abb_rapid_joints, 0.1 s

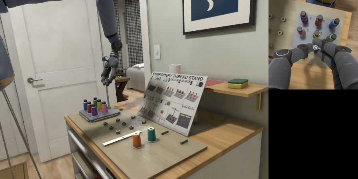R joints 104 -1 -123 82 -72 41 61, 688 101 213, -41 -12 -90, -29 96 0, 0, tips 0 -10 176, 15 7 177, -15 13 178. Torso joints 820. Camera 344 -1099 422, 40 89 -21, 90 -42 -8
MoveAbsJ [103.9,-1.0,-122.8,81.8,-71.6,40.6,60.9], vmax, fine, tool0;
g_MoveTo 0.0;
Set_thumb [0.0,-9.9,175.6];
Set_index [15.2,6.8,177.3];
Set_middle [-15.2,12.6,178.4];
Set_torso [819.7];

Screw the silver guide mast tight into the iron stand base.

MoveAbsJ [101.4,3.7,-118.3,83.3,-71.2,38.5,73.2], vmax, fine, tool0;
Set_thumb [0.0,7.1,166.6];
Set_index [15.2,-5.2,171.3];
Set_middle [-15.2,-5.4,170.4];
